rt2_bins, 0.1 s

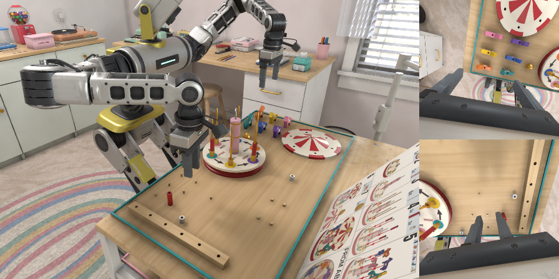R 431 -287 113, 0 0 -100, 19 -98 0, 30. L 384 270 185, 0 0 -100, 0 -100 0, 110. Base. Camera 793 -739 527, -49 72 -50, 83 56 0

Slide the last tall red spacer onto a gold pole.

0 119 117 121 128 128 138 186 128 128 128 128 128 128 0 128 128 128
